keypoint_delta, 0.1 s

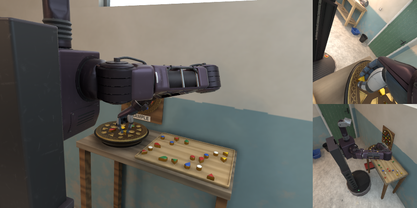R -116 335 792, 1 100 -1, -100 1 6, 11, tips 12 27 105, 20 50 106, 5 50 105, -9 35 50, -18 34 46. Base. Camera 422, 2 25 97, 100 -7 0

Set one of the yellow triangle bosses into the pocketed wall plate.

R455502520488501503509500499t500506499i500498500m500498499r500500500l500500500 B500500500
